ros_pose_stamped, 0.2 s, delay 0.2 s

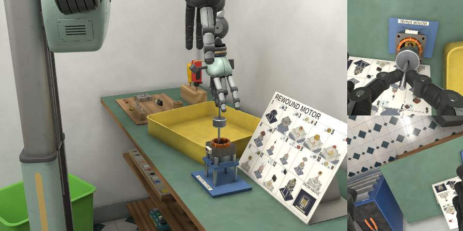R 362 -561 1348, 0 0 -100, 0 100 0, 126, tips 0 -75 145, 23 74 147, 0 74 147, -23 74 147. L 470 -96 1085, 3 -10 -99, -28 95 -10, 1, tips 0 9 145, 23 -79 145, 0 -9 146, -23 -78 145. Base. Camera 241 -1492 1528, 6 94 -32, 100 -7 -3
right_pose: {position: {x: 0.3624, y: -0.5607, z: 1.3483}, orientation: {x: 0.000, y: -1.000, z: -0.001, w: 0.001}}
right_gripper: {position: 0.1261}
right_thumb: {thumb_x: 0.0000, thumb_y: -0.0753, thumb_z: 0.1451}
right_index: {index_x: 0.0230, index_y: 0.0736, index_z: 0.1467}
right_middle: {middle_x: 0.0000, middle_y: 0.0736, middle_z: 0.1467}
right_ring: {ring_x: -0.0230, ring_y: 0.0736, ring_z: 0.1467}
left_pose: {position: {x: 0.4696, y: -0.0957, z: 1.0853}, orientation: {x: -0.144, y: 0.988, z: -0.050, w: 0.008}}
left_gripper: {position: 0.0009}
left_thumb: {thumb_x: 0.0000, thumb_y: 0.0092, thumb_z: 0.1445}
left_index: {index_x: 0.0230, index_y: -0.0788, index_z: 0.1451}
left_middle: {middle_x: 0.0000, middle_y: -0.0093, middle_z: 0.1465}
left_ring: {ring_x: -0.0230, ring_y: -0.0776, ring_z: 0.1448}
base: {forward: 0.0000, left: 0.0000, turn_left: 0.000}

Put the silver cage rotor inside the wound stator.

right_pose: {position: {x: 0.3622, y: -0.5608, z: 1.3483}, orientation: {x: 0.000, y: -1.000, z: -0.001, w: 0.001}}
left_pose: {position: {x: 0.4692, y: -0.0955, z: 1.0760}, orientation: {x: -0.144, y: 0.988, z: -0.050, w: 0.008}}
left_gripper: {position: 0.0000}
left_thumb: {thumb_x: 0.0000, thumb_y: -0.0135, thumb_z: 0.1316}
left_index: {index_x: 0.0230, index_y: -0.0790, index_z: 0.1449}
left_middle: {middle_x: 0.0000, middle_y: 0.0271, middle_z: 0.1220}
left_ring: {ring_x: -0.0230, ring_y: -0.0772, ring_z: 0.1449}
base: {forward: 0.0000, left: -0.0001, turn_left: 0.000}
